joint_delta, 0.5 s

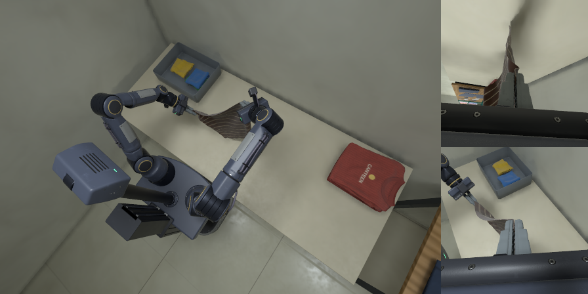R joints -26 10 -27 72 30 77 -68, 505 -160 585, 36 68 -64, 89 -47 1, 2. L joints -8 22 -23 111 45 50 62, 454 159 276, 22 -65 -73, 95 32 0, 2. Torso joints 589. Base. Camera 151 -401 1341, 19 27 -94, 56 -82 -13

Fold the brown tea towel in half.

R582510493536549596321499 L433447452426318594631498
